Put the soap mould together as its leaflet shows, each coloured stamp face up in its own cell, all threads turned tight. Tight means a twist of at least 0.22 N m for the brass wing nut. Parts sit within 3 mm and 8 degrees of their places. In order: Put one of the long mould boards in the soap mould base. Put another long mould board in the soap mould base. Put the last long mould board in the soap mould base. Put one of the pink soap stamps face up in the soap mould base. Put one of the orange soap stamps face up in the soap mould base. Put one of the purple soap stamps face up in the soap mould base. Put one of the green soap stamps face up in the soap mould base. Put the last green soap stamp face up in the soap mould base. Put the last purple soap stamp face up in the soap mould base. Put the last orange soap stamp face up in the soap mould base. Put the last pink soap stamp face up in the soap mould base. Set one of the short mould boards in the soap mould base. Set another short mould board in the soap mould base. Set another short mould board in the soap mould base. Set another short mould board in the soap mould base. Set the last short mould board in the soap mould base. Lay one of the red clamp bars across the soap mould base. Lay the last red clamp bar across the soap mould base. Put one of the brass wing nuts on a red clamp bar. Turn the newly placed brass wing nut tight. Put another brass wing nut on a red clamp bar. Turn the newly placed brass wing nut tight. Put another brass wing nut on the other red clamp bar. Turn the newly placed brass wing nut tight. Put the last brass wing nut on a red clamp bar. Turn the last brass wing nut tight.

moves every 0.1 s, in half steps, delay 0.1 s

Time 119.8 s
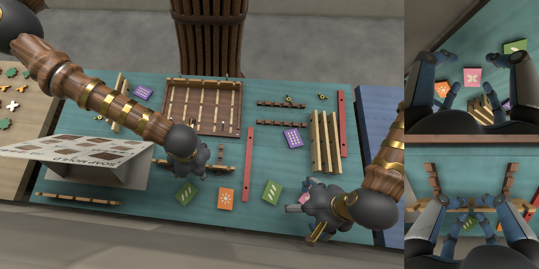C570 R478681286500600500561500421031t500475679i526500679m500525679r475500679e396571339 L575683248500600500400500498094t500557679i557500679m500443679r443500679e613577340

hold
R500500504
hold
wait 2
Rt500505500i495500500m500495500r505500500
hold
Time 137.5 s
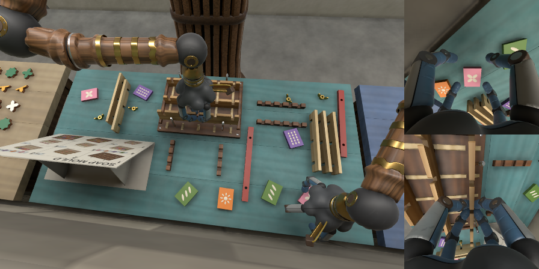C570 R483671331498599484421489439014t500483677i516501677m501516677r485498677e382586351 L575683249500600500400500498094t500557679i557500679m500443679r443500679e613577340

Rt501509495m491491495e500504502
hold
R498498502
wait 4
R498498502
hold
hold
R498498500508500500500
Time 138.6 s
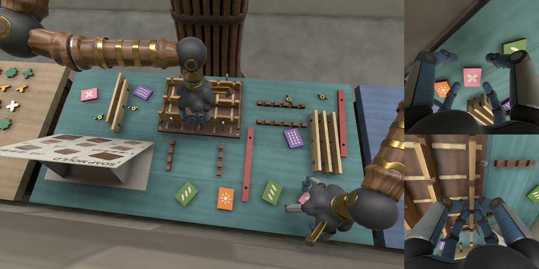C570 R483674331498599484421489439013t500483677i516501677m501516677r485498677e382587351 L575683249500600500400500498094t500557679i557500679m500443679r443500679e613577340

R498498498514500500500
R498498496514498500500
R498498498512498500500
hold
R498498502
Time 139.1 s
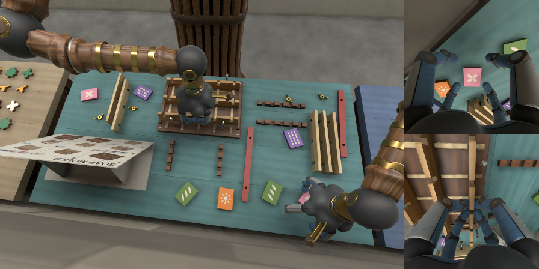C570 R483674330498600495422495438013t500483677i516501677m501516677r484498678e383587351 L575683249500600500400500498094t500557679i557500679m500443679r443500679e613577340

hold
hold
R498506502500502504500
R498514502500502508500
R498514502e516498492
R500510502
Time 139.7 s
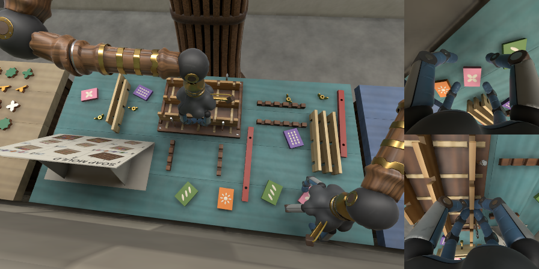C570 R483675330495600495422493438013t500483677i516501677m501516677r484498678e385588350 L575683249500600500400500498094t500557679i557500679m500443679r443500679e613577340

R500508502500500500500
R502508502
R500506502500500498500
R498508502500500496500
R496508502500500494500
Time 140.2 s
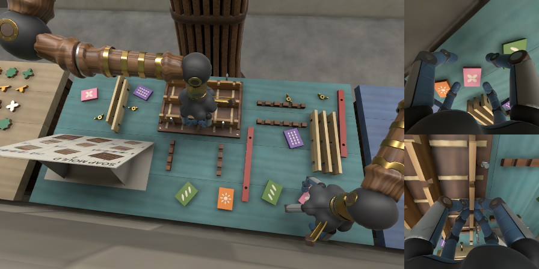C570 R483678330495600496422493438013t500483677i516501677m501516677r484499678e386588350 L575683249500600500400500498094t500557679i557500679m500443679r443500679e613577340

R496510504
R496510504500500498500
hold
hold
hold
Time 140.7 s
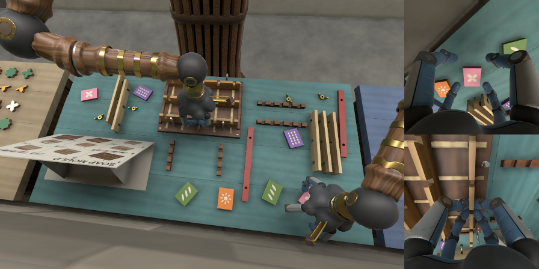C570 R483678330498600495422496438013t500483677i515501677m501516677r485498677e384589352 L575683249500600500400500498094t500557679i557500679m500443679r443500679e612577340

R496500502
R496492502
R496486502
R498482502
R498486504
hold
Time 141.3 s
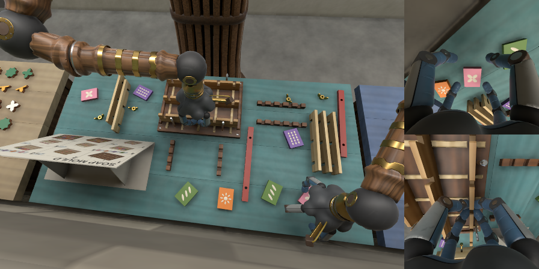C570 R483676330498600496421496438013t500483677i516501677m501516677r484498678e383588351 L575683248500600500400500498094t500557679i557500679m500443679r443500679e613577340

hold
hold
R498500502500498504500t501509495r512509493e514490488
R500500502502498508500
R500504502
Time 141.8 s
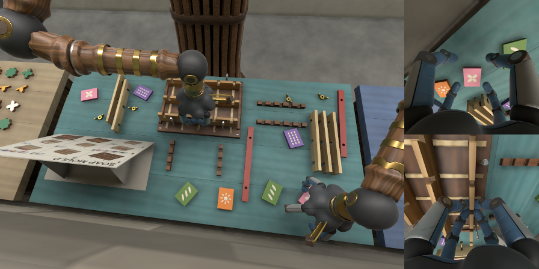C570 R482676330496600496422494438013t500483677i516501677m501516677r484498678e384587350 L575683249500600500400500498094t500557679i557500679m500443679r443500679e613577340

R500508502500500502500
R500508502
R502506502
R500506502
R498508502498500496500
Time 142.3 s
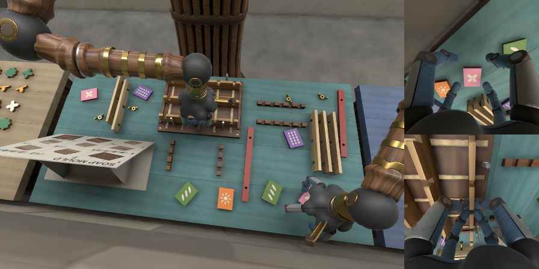C570 R483678330494600497422493437013t500483677i516501677m501516677r484499678e387588349 L575683249500600500400500498094t500557679i557500679m500443679r443500679e613577340

R496508502498500494500
R494506502
R496502502500500498500
hold
hold
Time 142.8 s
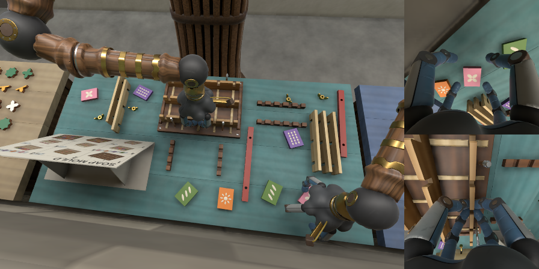C570 R483680330497600496422495438013t500483677i516501677m501516677r484498677e384589351 L575683249500600500400500498094t500557679i557500679m500443679r443500679e613577340

R498502502t501505498i495496498m496495498r506504497 L498506502
Rt500499500i499500500m500499500r501500500 L496516502
R498502502500498500500i501500500m500501500r499500500 L496524502
Rt500498500i502499500m499502500r498500500 L496528502500502500500
R498502502t500498500i502499500m499503500r497501500 L496522502
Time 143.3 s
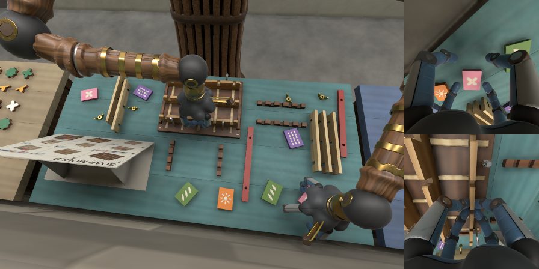C570 R483680330497600496423495437016t500482677i517503678m502517677r484497678e384589351 L574688249500600500400500498094t500557679i557500679m500443679r443500679e611579340

Rt500497500i503499500m499503500r497501500 L496514502
Rt500496500i504499500m499504500r496501500
Rm500502500 L500498504
Rt500499500i502500500m500501500
Ri502499500m500501500r497501500
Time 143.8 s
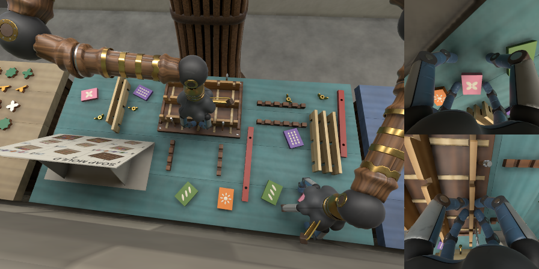C570 R483680330497600496423495437025t500477677i521501678m501521677r479498678e384589351 L574691249500600500400500498094t500557679i557500679m500443679r443500679e609582340

R498496502t500499501i502499501m499502501r497501501 L498498502t500497500i498500500m500503500r502500500
R498484502t500498501i503499501m499503501r497501501 L498498502500498500500t500491500i492500500m500508500r508500500
R498468502t500498501e498482492 Lt500487500i488500500m500512500r512500500
R494444504m500502501r498501501e490472490 Lt500487500i488500500m500512500r512500500
R486426504e482466492 Lt500494500i489500500m500502500r507500500
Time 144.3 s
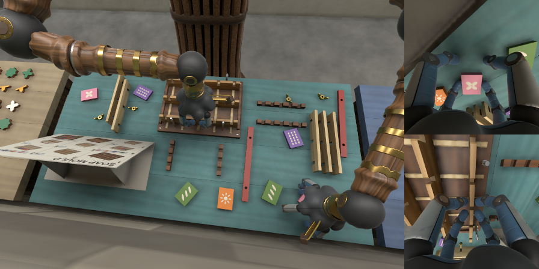C570 R483675330497600496423495437029t500476678i524501678m500524678r476499678e384587351 L574691249500600500400500497076t500547679i548500679m500451679r451501679e609582340

R464420511t500499500e462460503 Lt500495500i495500500m499498500r498499500
R440424519e440460517 Lt500499499i499500500m499502499r502498499
R410442527502502500500e417462537 Lt500496498i497500498m498508498r507498498
R388460532e399468560 L498494504t500496498i496500498m499510498r509499498
R378476534502500500500e393470578 L498484502500502500500t500497499e496490492
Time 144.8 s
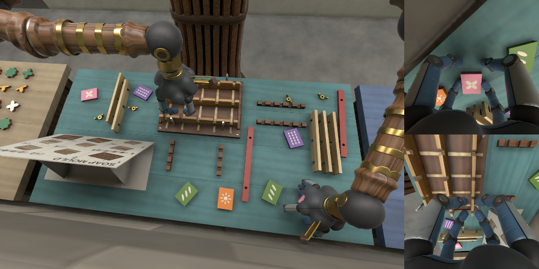C570 R467656335498600496422496437030t500475678i525500679m500525679r475500679e369577355 L574691249500600500400500498068t500540678i540500678m502453679r453502679e609582340

R377490536e395470588 L498470502500506500500e500482492
R375498536504500500500e401470597 L496452506500512500500e510476496
R377500536e408468605 L494438510500518500500e516472500
R377498536502502500500e416464611 L486424522500530500500e526460504
R377500536502502500500e426462615 L477414536500540500500e532452508
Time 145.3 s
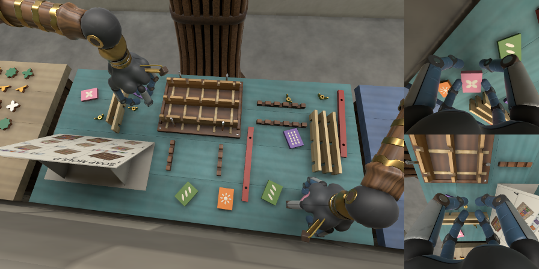C570 R433654344499600497422497437030t500475678i525500679m500525679r475500679e340568381 L573680250500600500400500510063t500538677i538500677m503455679r455504679e614576340

R377500536502500500500e436460617 L463418559500550500500e536456515
R379498536502500500500e448456617 L449432577502560500500e534462517
R379498536e458456617 L443454587502564500500e526470514
R376500534502500500500e468456612 L441474589502564500500e518480512
R380500534e478458606 L441490589502564500500e512486508
